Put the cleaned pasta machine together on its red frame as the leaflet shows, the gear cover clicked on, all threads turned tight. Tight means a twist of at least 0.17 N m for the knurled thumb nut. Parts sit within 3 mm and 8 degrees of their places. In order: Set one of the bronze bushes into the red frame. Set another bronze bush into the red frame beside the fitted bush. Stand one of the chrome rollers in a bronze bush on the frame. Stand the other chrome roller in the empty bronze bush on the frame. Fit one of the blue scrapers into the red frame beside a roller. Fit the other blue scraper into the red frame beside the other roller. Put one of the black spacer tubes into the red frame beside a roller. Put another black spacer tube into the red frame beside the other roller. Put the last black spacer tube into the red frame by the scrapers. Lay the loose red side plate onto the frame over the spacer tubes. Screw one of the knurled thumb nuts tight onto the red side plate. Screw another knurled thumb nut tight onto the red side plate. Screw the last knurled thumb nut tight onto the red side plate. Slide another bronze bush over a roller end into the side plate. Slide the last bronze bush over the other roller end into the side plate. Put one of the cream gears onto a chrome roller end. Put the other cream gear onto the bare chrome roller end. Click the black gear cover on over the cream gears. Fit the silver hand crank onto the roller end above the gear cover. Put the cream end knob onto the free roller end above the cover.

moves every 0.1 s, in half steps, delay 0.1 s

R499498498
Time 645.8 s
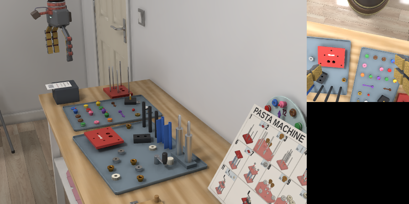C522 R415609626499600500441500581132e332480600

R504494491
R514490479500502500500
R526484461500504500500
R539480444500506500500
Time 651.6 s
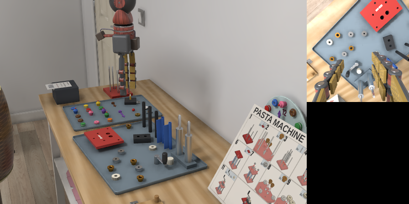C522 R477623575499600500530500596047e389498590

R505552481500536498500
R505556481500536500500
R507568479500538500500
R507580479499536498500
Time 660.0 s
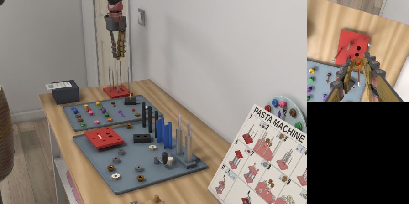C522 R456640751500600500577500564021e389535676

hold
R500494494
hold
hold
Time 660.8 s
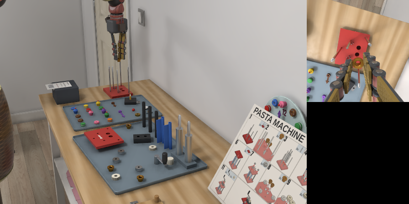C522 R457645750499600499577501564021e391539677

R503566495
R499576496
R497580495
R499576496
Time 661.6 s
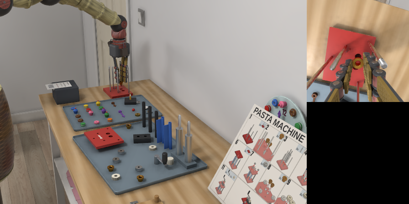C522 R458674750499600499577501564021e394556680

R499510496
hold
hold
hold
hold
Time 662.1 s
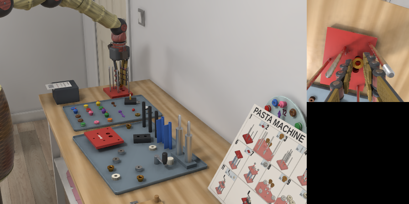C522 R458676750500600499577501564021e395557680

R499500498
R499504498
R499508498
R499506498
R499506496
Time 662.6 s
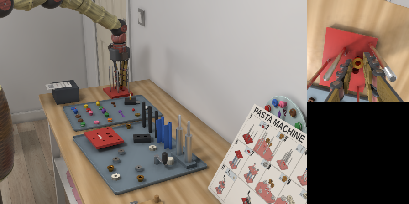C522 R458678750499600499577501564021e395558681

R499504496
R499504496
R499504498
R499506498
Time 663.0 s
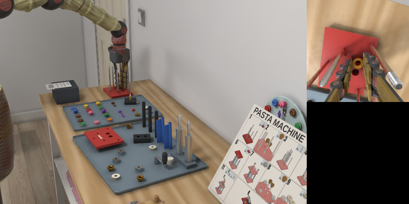C522 R458680750499600499577501564021e395560681

R499504498
hold
hold
R497496495500500500514
hold
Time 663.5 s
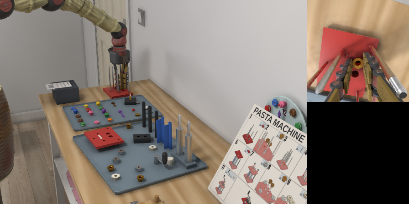C522 R458681750500600499577501564021e395560681

hold
hold
hold
hold
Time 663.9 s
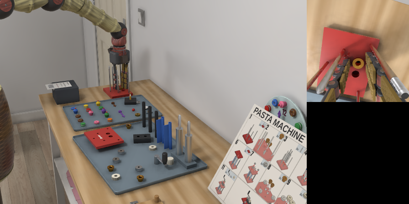C522 R458681750500600499577501564035e395560681

R499494498
R499480498
R499462498
R499438496
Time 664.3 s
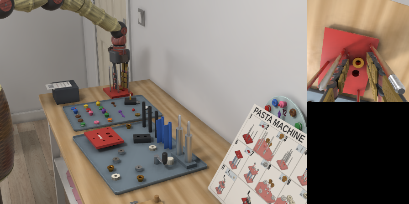C522 R458678750500600499577501564035e395558681

R499420496
R499402496
R497394495
R498398491
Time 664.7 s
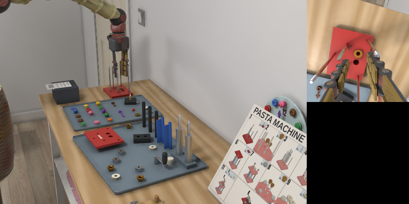C522 R458659750500600500577500564035e392545678

R500412485500498502500
R500432465500496502500
R502446443500496500500
R502456418500494500500
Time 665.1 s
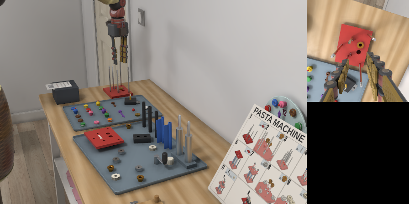C522 R458644743500600500575500566035e390533672

R502460400500490500500
R501470389500490502500
R501478387498490501500
R502486385498488500500
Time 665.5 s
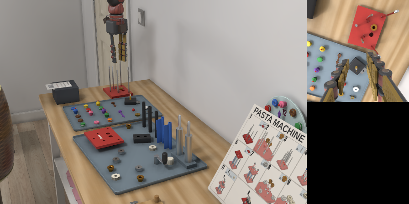C522 R458638721499600500570500571035e388518659

R504488386498488500500
R502490385498490501500
R502494383498490501500
R502496383500490500500
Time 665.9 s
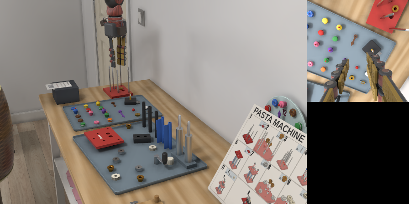C522 R459636697499600500564500577035e386509646

R502498385500490500500
R502498385498488500500
R502502383498488500500
R502502385498490500500
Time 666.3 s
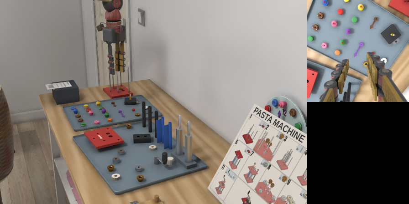C522 R460637672500600501557499582035e385503633

R502504385498490501500
R502506385498490500500
R502508385498490500500
R501508387498488500500
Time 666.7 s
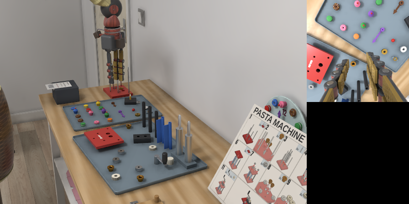C522 R460639648500600501551499586035e385500622

R501510387498488500500
R501510387498490500500
R501512387498490500500
R501512387498490500500
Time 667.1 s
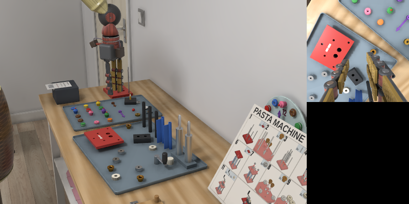C522 R461641624500600501544499590035e385499611

R499516388498490500500
R501518389496488499500
R501518389496488499500
R501520389498490500500
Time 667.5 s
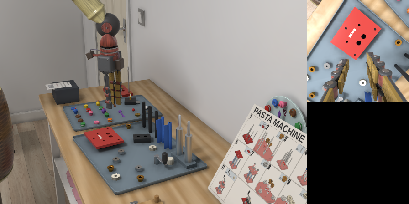C522 R462646599500600501536500593035e388501600

R500524391498490500500
R500528391498490500500
R502530393498490500500
R499534397498490500500
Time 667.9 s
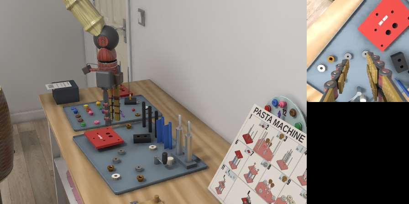C522 R462652576500600501529499596035e392506588

R499540403498490500500
R499546419496492499500
R500552440
R500558469498498500500
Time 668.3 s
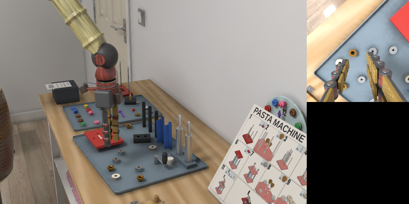C522 R462663558499600501524500597035e397513578

R499560489
R498548500
R498532501
R498514501
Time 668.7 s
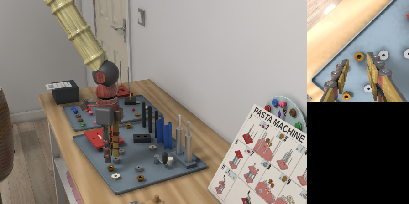C522 R463673557499600500523500597035e402520576

hold
hold
hold
hold
R498496501
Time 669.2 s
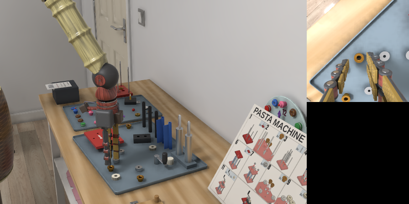C522 R462674557500600500523500597035e402521576

R497496503
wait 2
R498496501
hold
R498500501
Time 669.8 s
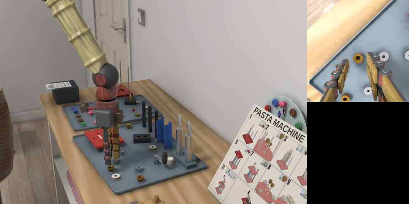C522 R462674557500600500523500597035e402521576

R496508501
R496516501
R496520501
R496520501
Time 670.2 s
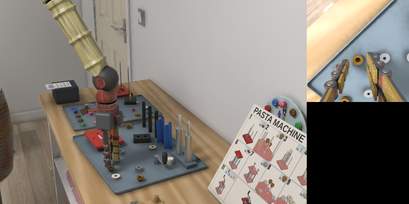C522 R462678557499600500523500597035e403523576

R496516501
R498510500
R500502500
hold
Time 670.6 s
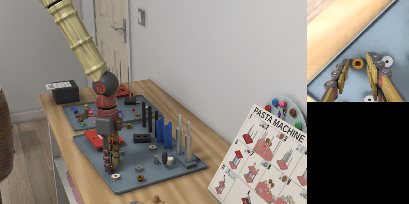C522 R462681557499600500523500597035e405525575

hold
R498496501500500498482
hold
hold
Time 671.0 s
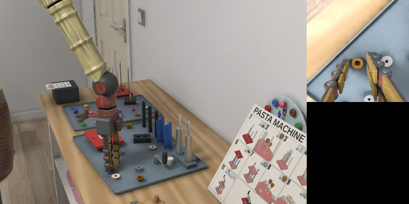C522 R462681558500600500523500597035e404525575

R496496499
hold
hold
hold
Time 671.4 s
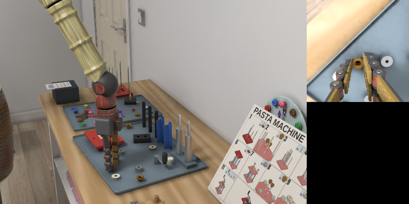C522 R462681557500600500523500597021e404525575

R498484501
R497468503
R498454518500502500500
R495446536500506502500
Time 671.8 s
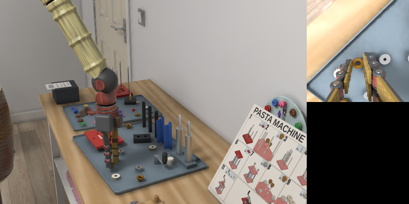C522 R462676559500600500524499597021e402521577

R498442559500510500500
R498444582500514500500
R497450596500518500500
R497454604502518500500
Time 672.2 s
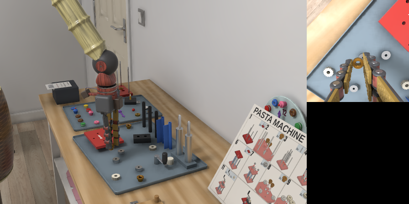C522 R462665575500600499533501594021e397513587

R496458606502518500500
R496462606502520500500
R496466608502520500500
R495470610502518500500
